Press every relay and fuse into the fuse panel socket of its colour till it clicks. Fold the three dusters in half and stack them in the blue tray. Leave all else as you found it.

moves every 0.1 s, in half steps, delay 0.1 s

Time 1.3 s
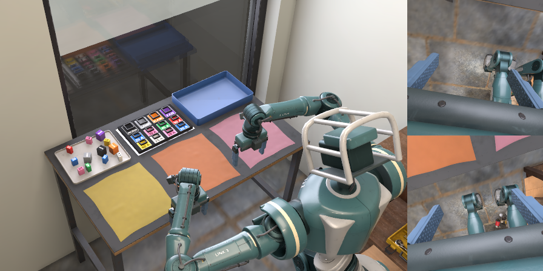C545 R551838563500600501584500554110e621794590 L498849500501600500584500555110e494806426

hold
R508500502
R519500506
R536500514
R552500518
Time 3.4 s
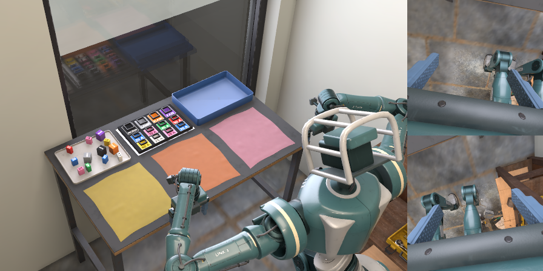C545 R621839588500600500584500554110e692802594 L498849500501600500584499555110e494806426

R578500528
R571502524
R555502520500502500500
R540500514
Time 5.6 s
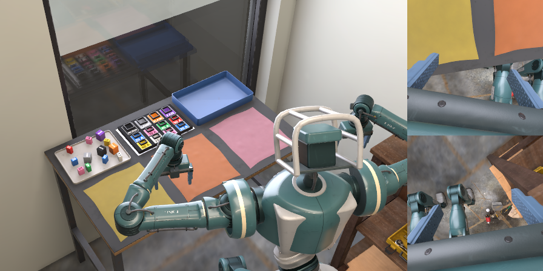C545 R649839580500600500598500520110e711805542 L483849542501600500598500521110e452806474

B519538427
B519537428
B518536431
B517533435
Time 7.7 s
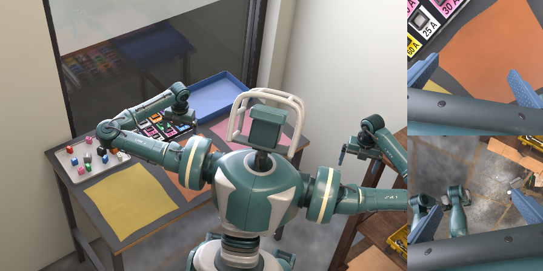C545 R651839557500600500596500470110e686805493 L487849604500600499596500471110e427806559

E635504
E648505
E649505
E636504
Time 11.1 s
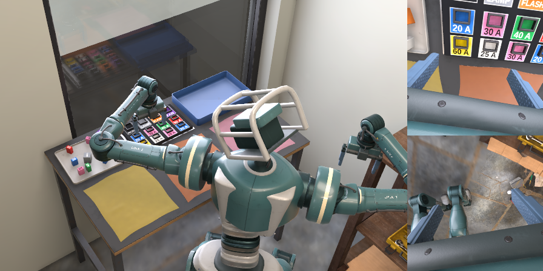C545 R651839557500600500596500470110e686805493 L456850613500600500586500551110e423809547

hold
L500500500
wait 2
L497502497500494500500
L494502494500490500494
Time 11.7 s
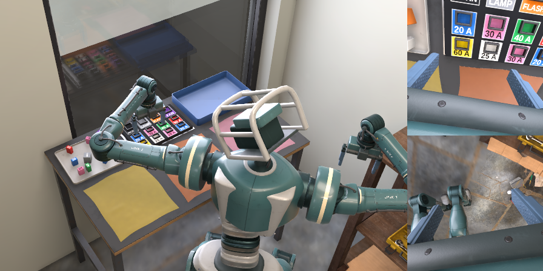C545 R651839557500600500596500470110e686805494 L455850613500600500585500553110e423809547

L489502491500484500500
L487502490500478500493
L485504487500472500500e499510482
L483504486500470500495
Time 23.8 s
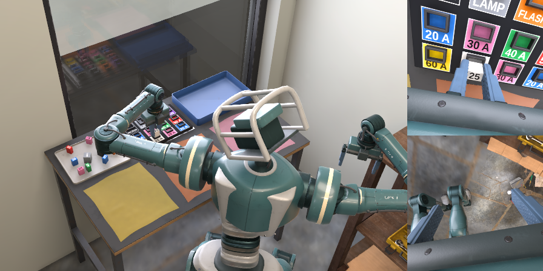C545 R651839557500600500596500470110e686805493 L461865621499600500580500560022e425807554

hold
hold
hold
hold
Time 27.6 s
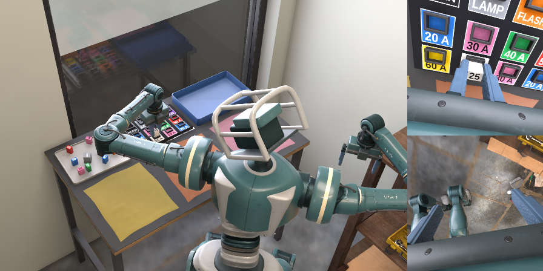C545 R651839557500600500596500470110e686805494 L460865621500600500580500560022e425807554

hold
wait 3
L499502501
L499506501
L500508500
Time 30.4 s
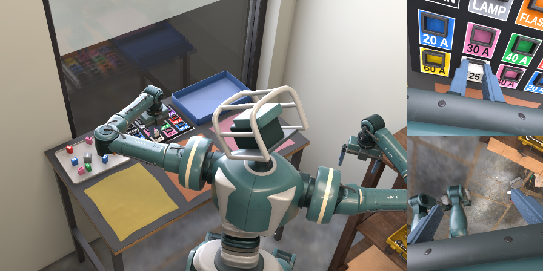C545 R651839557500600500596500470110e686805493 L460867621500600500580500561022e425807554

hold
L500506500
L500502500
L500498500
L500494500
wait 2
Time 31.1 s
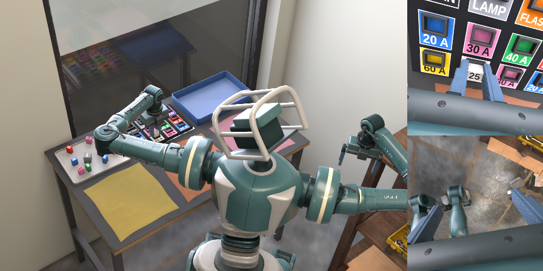C545 R651839557500600500596500470110e686805493 L460867621500600500580500560022e425808554

hold
L500500500
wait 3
L500500500500500500512
hold
hold
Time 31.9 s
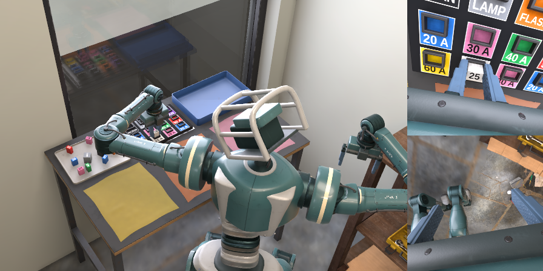C545 R651839557500600500596500470110e686805494 L460867621500600500580500560029e425807554

hold
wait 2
L500484500
L499468499
L493452493500498500500
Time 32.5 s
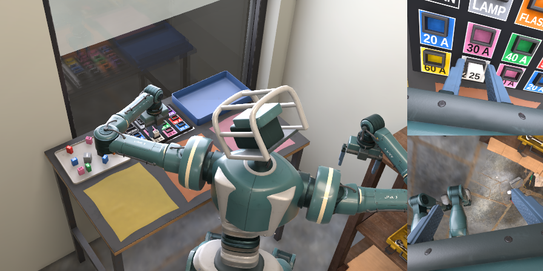C545 R651839557500600500596500470110e686805493 L460866621500600500580500560034e425807554

L483448486500494500500
L461462471500486500500
L438484457499480499500
L426498447499476499500
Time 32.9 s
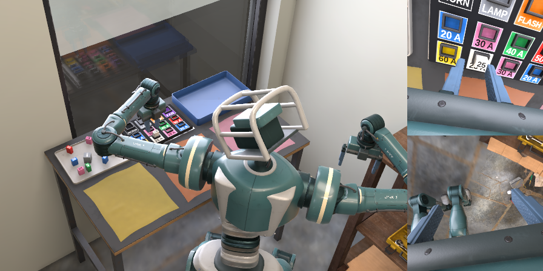C545 R651839557500600500596500470110e686805493 L456857618500600501577500564034e424807550

L424500445499476501500
L426500447499474501500e492502429
L426500447500474500500e497506431
L426502447500474500500
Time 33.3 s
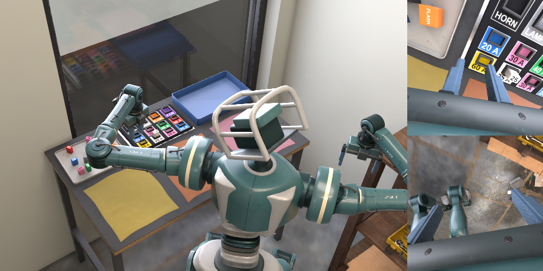C545 R651839557500600500596500470110e686805493 L440856607500600500564500577034e422806534

L426500447500476500500
L426500447499476499500
L427502445499476499500
L434506452499478501500e506504458
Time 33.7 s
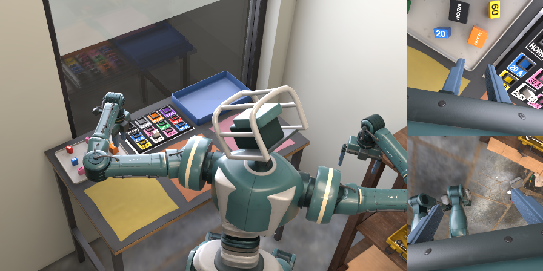C545 R651839557500600500596500470110e686805493 L425856596500600500549499587034e422806520

L444510460499480501500
L465518475
L483522488500494500500
L494516497
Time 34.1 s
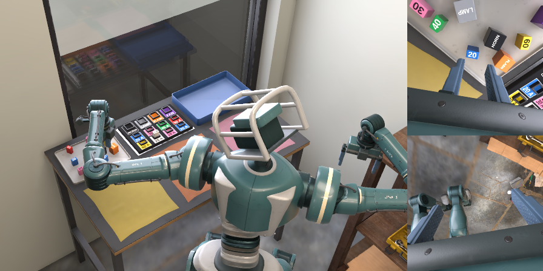C545 R651839557500600500596500470110e686805493 L413858587500600500537500593034e424807513

L499506499
hold
hold
hold
L500504500
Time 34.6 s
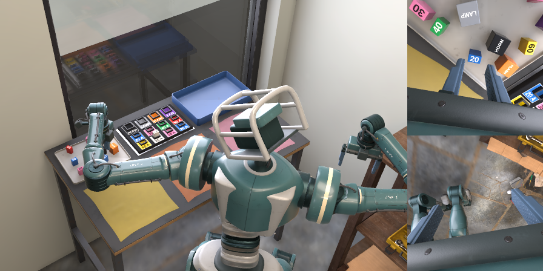C545 R651839557500600500596500470110e686805493 L412860587500600500536500593034e424807512

L499508501
L496514501
L496520501
L497526500
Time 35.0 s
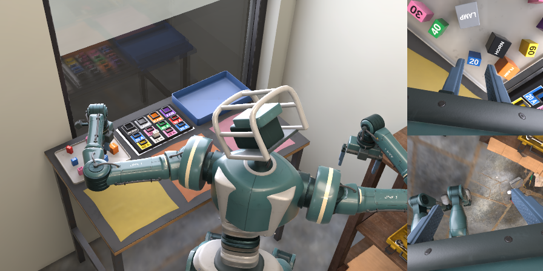C545 R651839557500600500596500470110e686805493 L412862587500600500536500593034e424807513

L500528500
L500526500
L500522500
L500516500
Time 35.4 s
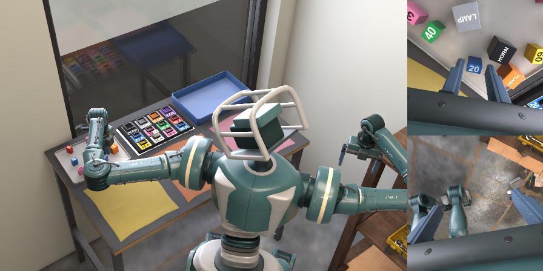C545 R651839557500600500596500470110e686805493 L412868587500600500536500593034e424807513

L500512500
hold
hold
hold
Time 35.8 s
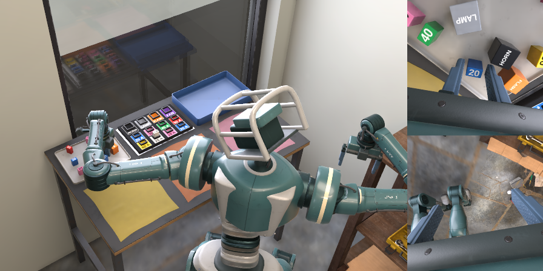C545 R651839557500600500596500470110e686805493 L412870587500600500536500593034e424807513

L500500500501500501466
hold
L500500500
hold
hold
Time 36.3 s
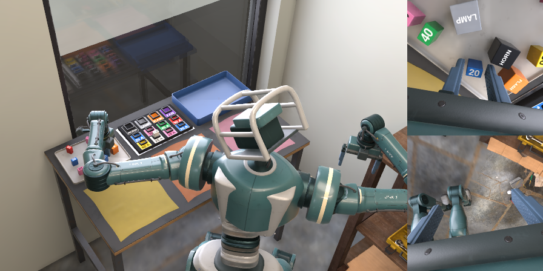C545 R651839557500600500596500470110e686805493 L412870587500600500536500593034e424807513

hold
hold
hold
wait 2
L500488500
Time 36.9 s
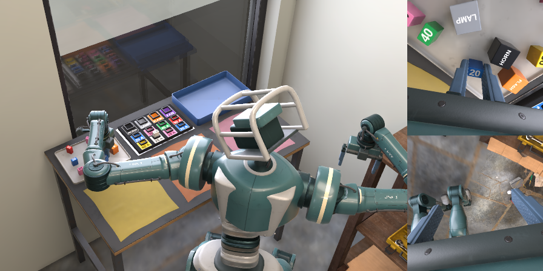C545 R651839557500600500596500470110e686805493 L412870587500600500536500593022e424807513

L500474500e500504500
L500456500
L503444503
L521446513499504499500
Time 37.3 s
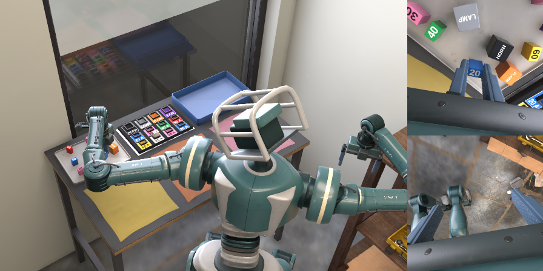C545 R651839557500600500596500470110e686805494 L412863587499600501536500593022e424808512

L542458529499508499500
L557476542499512501500
L566492548499514501500
L567498549500514500500e492508549
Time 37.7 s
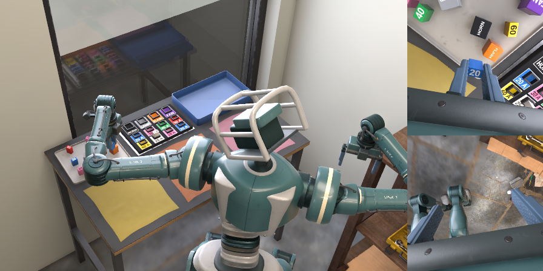C545 R651839557500600500596500470110e686805494 L421856594499600500542501591022e423806517

L569498550501514499500
L569498550501516499500
L570500549500516500500
L569500548500514500500
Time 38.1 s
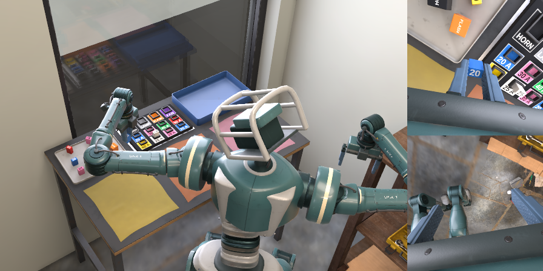C545 R651839557500600500596500470110e686805494 L435855604500600500552500586022e422807529

L569498550500514500500
L569498550500516500500
L569498550500516500500
L567498549501514499500
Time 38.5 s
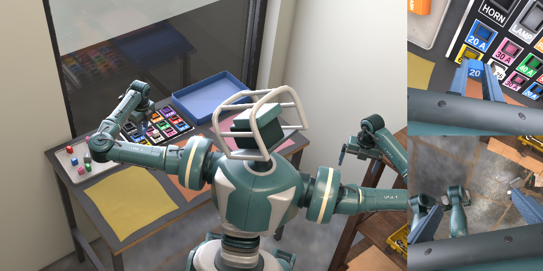C545 R651839557500600500596500470110e686805494 L450855615499600499561501579022e423807543

L567498549501514499500
L567498549500514500500
L570498549500516500500
L570498549500516500500
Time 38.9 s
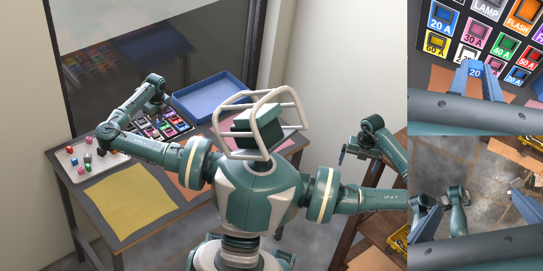C545 R651839557500600500596500470110e686805494 L464855625500600499568501573022e427807558

L569498550501514499500
L569498550501514499500
Re499500501 L566502548500514500500e542496563
L555516539500512500500
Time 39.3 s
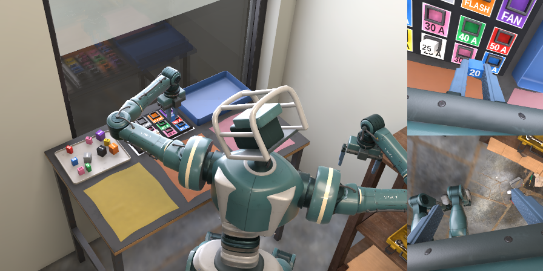C545 R651839557500600500596500470110e686805494 L479855635500600499576500565022e434808573

L539528529501508499500
L520534514
L506530506501502501500
L500518500
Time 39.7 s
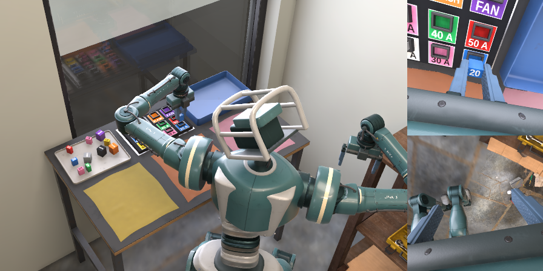C545 R651839557500600500596500470110e686805494 L486860641500600499579500561022e440809581

hold
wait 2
L501502499
L501504499
L501506499
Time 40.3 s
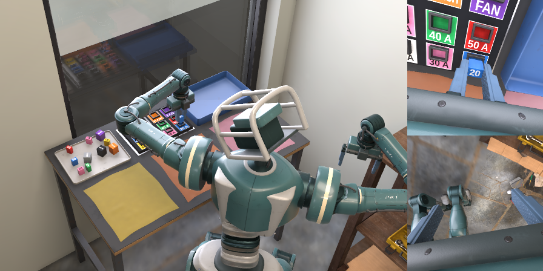C545 R651839557500600500596500470110e686805494 L486862640500600500579500561022e440809581

L501506499
hold
hold
hold
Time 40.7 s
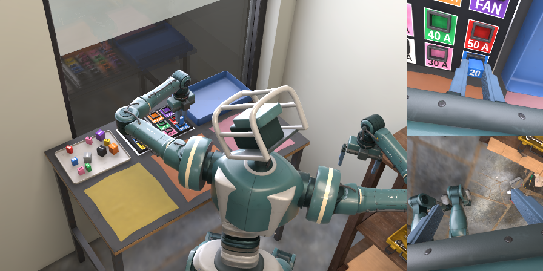C545 R651839557500600500596500470110e686805494 L486863640500600500579500561022e440809581

L500502500
hold
L500504500
L500506500
L500510500
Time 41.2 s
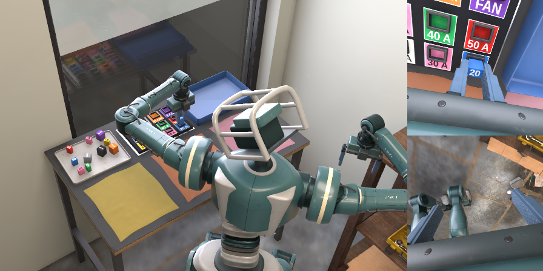C545 R651839557500600500596500470110e686805494 L486864640500600500579500561022e440810581

L500510500
L500512500
L500514500
L500516500
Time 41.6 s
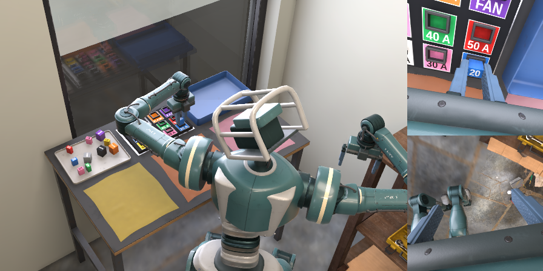C545 R651839557500600500596500470110e686805494 L486865640500600500579500561022e440810581

L500518500
L500520500499500499500
L500522500
L501518499
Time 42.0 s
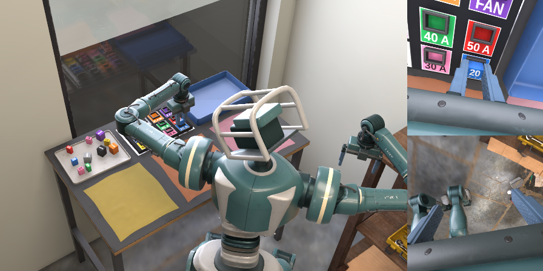C545 R651839557500600500596500470110e686805493 L486867640500600500579500561022e440810581

hold
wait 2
L500514500
L500510500
L500506500
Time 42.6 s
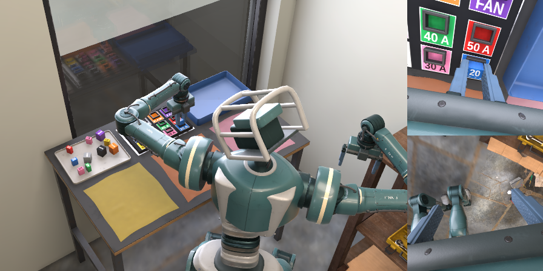C545 R651839557500600500596500470110e686805493 L486867640500600500579500561022e440810580

L501502499
L501500499
L501496499
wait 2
L501496499500500500512
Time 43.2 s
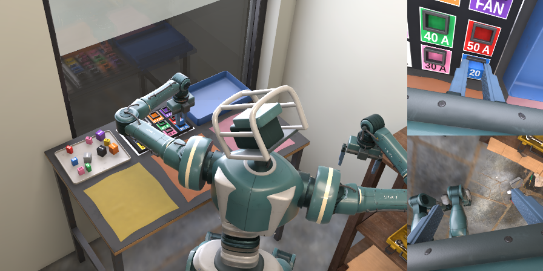C545 R651839557500600500596500470110e686805494 L486867640500600500579500561022e440810580

hold
L500496500
hold
hold
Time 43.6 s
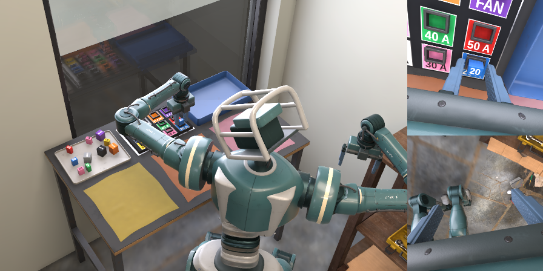C545 R651839557500600500596500470110e686805494 L486866640500600500579500561034e440810580

hold
L500488500
L499472499
L490458493500504500500
L476454487500510500500
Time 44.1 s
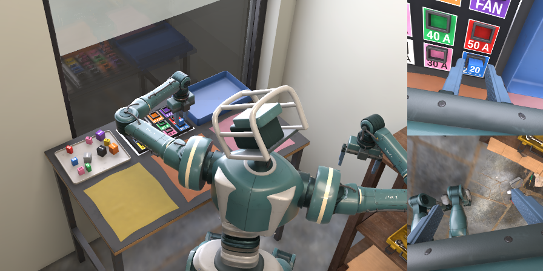C545 R651839557500600500596500470110e686805494 L486863640500600500579500561034e440810580

L454468475500520500500
L435486465500528500500
L426500461500532500500
L426502461500532500503
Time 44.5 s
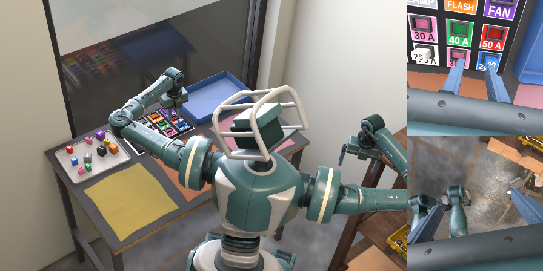C545 R651839557500600500596500470110e686805494 L477857635500600500587500550034e435808573

L427502462499532501500
L426500461499530501500
L426500461500532500500
L426500461500532500500
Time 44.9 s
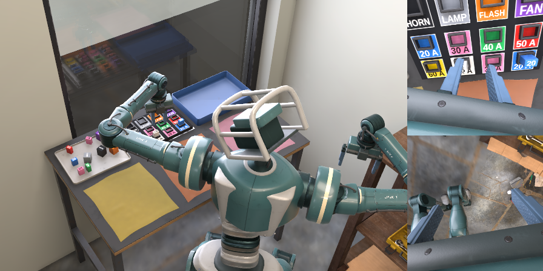C545 R651839557500600500596500470110e686805493 L462857627500600500596500529037e428807560

L427502459500532500500
L427502459500532500500e482500442
L426500461500532500500e487504446
L427500462500530500500
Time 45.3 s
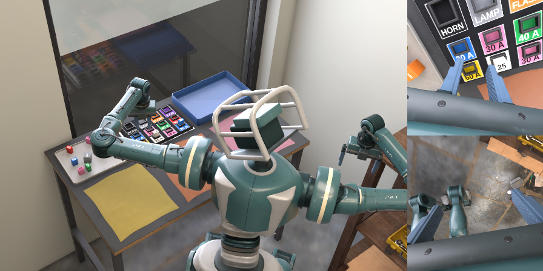C545 R651839557500600500596500470110e686805494 L446857618500600500600500506037e423806547

L426500461499530501500
L426502461499532501503
L426500461500532500500
L426500461500532500500
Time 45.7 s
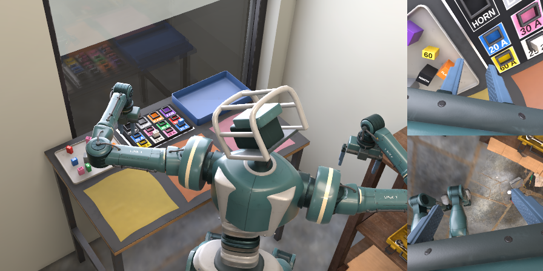C545 R651839557500600500596500470110e686805494 L431857610500600500599500483037e422806536

L426500461501532501500
L428502461501532501500
L434506464500528500500e500506472
L444510471500524500500
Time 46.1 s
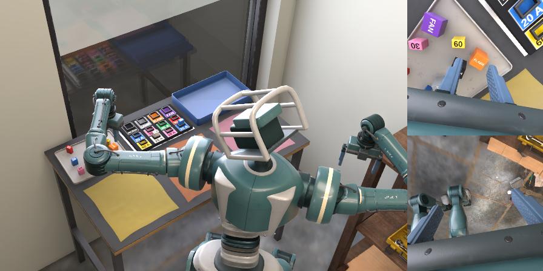C545 R651839557500600500596500470110e686805494 L415857602500600500592500461040e422806527

L463516483500516500500
L483522491
L496516499499502501500
hold
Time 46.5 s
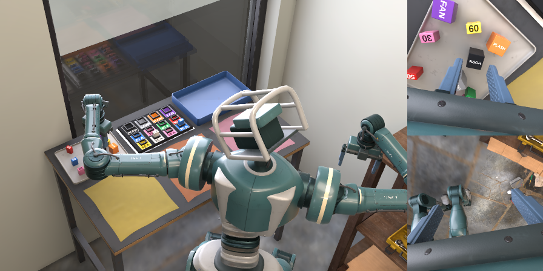C545 R651839557500600500596500470110e686805494 L407860598501600500587500450040e422807524

L500500500
hold
hold
L501504499
L501508499
